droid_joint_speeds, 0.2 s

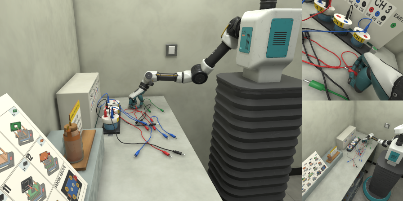R joints 24 25 66 45 -60 -22, 543 -380 -1, -2 16 -99, 99 17 1, 0, tips 18 35 107, 19 54 109, 7 45 62, -10 43 56, -22 42 51. Torso joints 452. Base. Camera 614 935 512, -12 -94 -33, -99 13 0

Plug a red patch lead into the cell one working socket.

[0.00, 0.00, 0.00, 0.00, 0.00, 0.00, 1.00, -0.015, -0.115, 0.065, -0.025, 0.125, 0.067, 0.000, -0.003, 0.031, 0.000, -0.006, 0.024, 0.003, -0.010, 0.028, 0.000, 0.000, 0.000, 0.00]
